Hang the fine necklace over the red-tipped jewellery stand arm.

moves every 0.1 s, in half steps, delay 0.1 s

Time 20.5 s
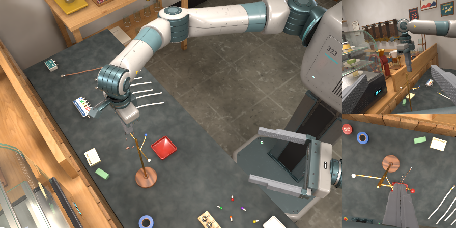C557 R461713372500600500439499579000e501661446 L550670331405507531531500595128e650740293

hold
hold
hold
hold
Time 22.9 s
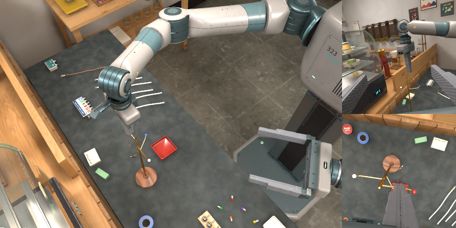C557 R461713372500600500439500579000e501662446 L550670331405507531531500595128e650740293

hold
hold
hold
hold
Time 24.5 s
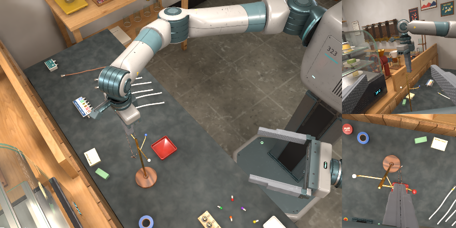C557 R461713372500600500439500579000e501662446 L550670331405507531531500595128e650740293

hold
hold
hold
hold
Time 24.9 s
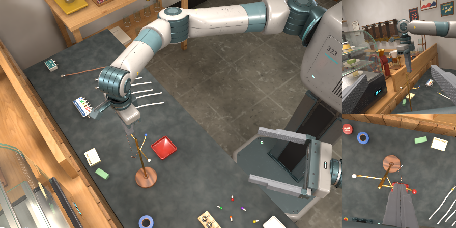C557 R461713372500600500439500579000e501662446 L550670331405507531531500595128e650740293

hold
hold
hold
R504498500500500500514
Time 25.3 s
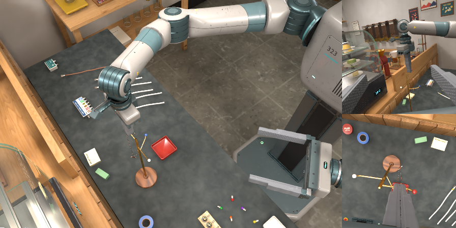C557 R461713372500600500439500579000e501662446 L550670331405507531531500595128e650740293

hold
hold
hold
R502490502
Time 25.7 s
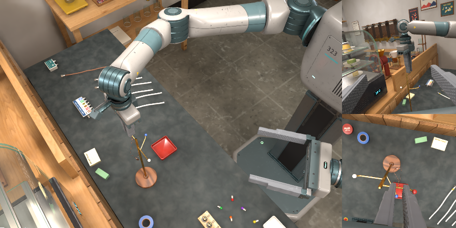C557 R461713372500600500439500579014e501662446 L550670331405507531531500595128e650740293

R502470506
R506454508498500502500
R511452511493500510503
R519462513489500517506
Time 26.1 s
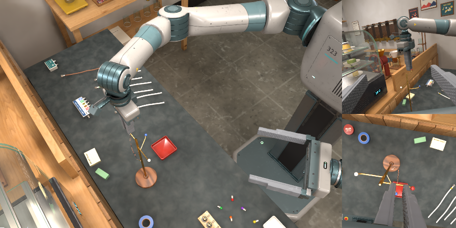C557 R461708373499600500439500579014e501660446 L550670331405507531531500595128e650740293

R529476518486500525500
R537482522482500531505
R541486522480500535500
R545486523478500537504
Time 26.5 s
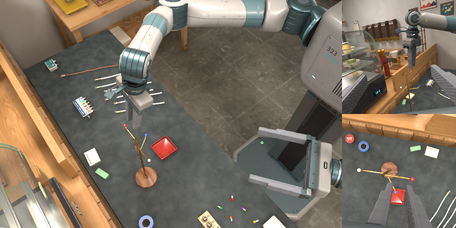C557 R466704376483598491439497579025e500660459 L550670331405507531531500595128e650740293

R547486523478500537500
R547484523478498535504
R547484523480498535500
R547484523480500535505
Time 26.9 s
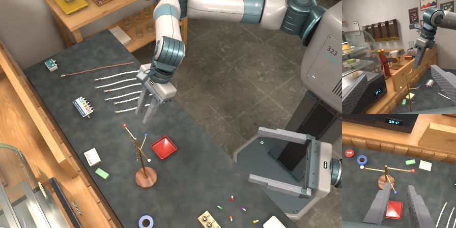C557 R473702380461589478440494580033e501662476 L550670331405507531531500595128e650740293

R547484521480500535500
R545484521480500533500
R539486518482498527500
R531488514487498521500
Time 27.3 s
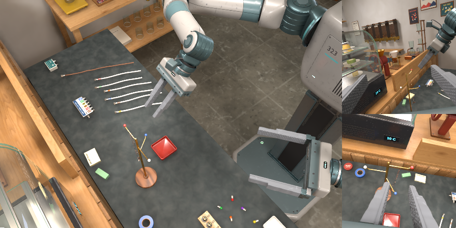C557 R481699384443575467442491581038e503665487 L550670331405507531531500595128e650740293

hold
R508496502498500506503
hold
R504498500500500500500
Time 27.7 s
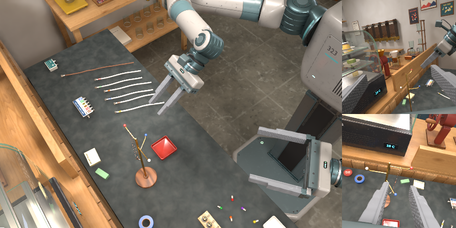C557 R483698385438569463442491581041e505667491 L550670331405507531531500595128e650740293

R504498500
hold
hold
hold
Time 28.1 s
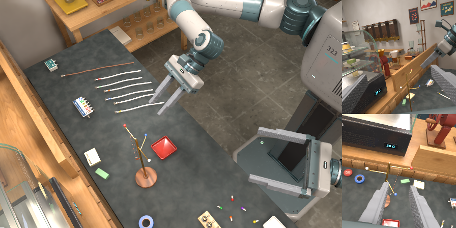C557 R484698385438569463442491581041e505667491 L550670331405507531531500595128e650740293

hold
hold
hold
hold
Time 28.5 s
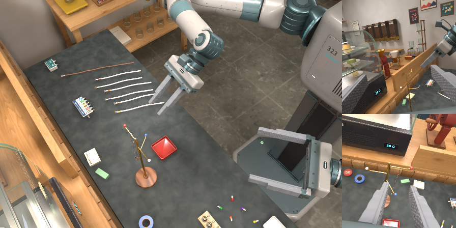C557 R484698385438569463442491581041e505667491 L550670331405507531531500595128e650740293

hold
hold
hold
hold
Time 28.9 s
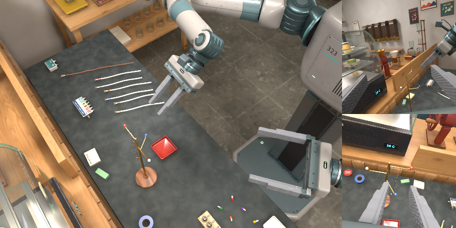C557 R484698385438569463442491581041e505667491 L550670331405507531531500595128e650740293

hold
hold
hold
hold
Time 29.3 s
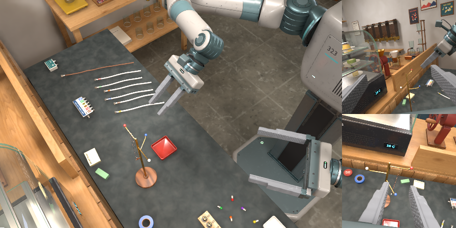C557 R484698385438569463442491581041e505667491 L550670331405507531531500595128e650740293

done
